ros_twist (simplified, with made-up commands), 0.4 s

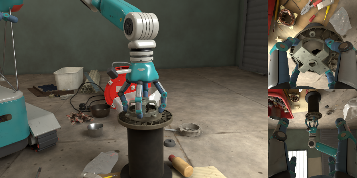R 432 -10 421, 49 68 -54, -32 72 61, 126, tips 0 -73 123, 72 0 123, 0 73 123, -72 0 123. L 630 257 226, 1 -1 -100, -87 -50 0, 78, tips 0 46 123, 46 0 123, 0 -46 123, -46 0 123. Camera 989 -177 413, -65 72 -23, 75 66 -3

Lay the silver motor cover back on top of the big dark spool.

right_twist: {linear: {x: 0.000, y: 0.000, z: 0.000}, angular: {x: 0.00, y: 0.00, z: 0.00}}
right_gripper: {position: 0.126}
right_thumb: {thumb_x: 0.000, thumb_y: 0.000, thumb_z: 0.000}
right_index: {index_x: 0.000, index_y: 0.000, index_z: 0.000}
right_middle: {middle_x: 0.000, middle_y: 0.000, middle_z: 0.000}
right_ring: {ring_x: 0.000, ring_y: 0.000, ring_z: 0.000}
left_twist: {linear: {x: -0.002, y: -0.001, z: -0.032}, angular: {x: 0.00, y: 0.00, z: 0.00}}
left_gripper: {position: 0.063}
left_thumb: {thumb_x: 0.000, thumb_y: 0.000, thumb_z: 0.000}
left_index: {index_x: 0.000, index_y: 0.000, index_z: 0.000}
left_middle: {middle_x: 0.000, middle_y: 0.000, middle_z: 0.000}
left_ring: {ring_x: 0.000, ring_y: 0.000, ring_z: 0.000}
